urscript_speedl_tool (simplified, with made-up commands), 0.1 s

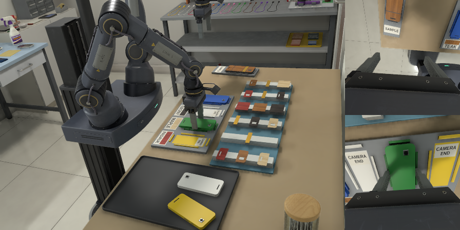R 3 681 1111, 0 100 0, -38 0 -92, 63. L 90 484 1591, 0 100 0, -38 0 -92, 110. Base. Camera 712, -7 50 86, 99 14 0

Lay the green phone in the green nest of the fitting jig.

right: speedl(in_tool([-0.001, 0.001, 0.019, 0.00, 0.00, 0.00]), a=5)
right: rq_move(128)
left: speedl(in_tool([0.000, 0.000, 0.000, 0.00, 0.00, 0.00]), a=5)
left: rq_move(0)
set_base([0.000, 0.000, 0.00])
